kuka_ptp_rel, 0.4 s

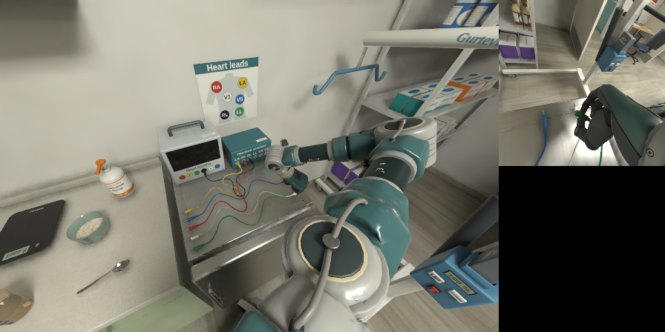R joints 76 102 -107 112 -116 92 -2, 222 -553 902, 15 -17 -97, -92 -39 -8, 0, tips 18 35 106, 19 55 108, 7 45 63, -10 42 57, -22 41 51. Torso joints 751. Base. Head -53 44. Camera 100 -72 1476, 43 -57 -70, -80 -60 0

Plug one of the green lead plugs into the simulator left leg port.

PTP_REL {A1 0.05, A2 -1.12, A3 3.20, A4 -2.52, A5 -1.71, A6 -7.02, A7 -14.38}
GRIP(0.2)
SET_little({little_x -0.3, little_y 1.0, little_z -0.8})
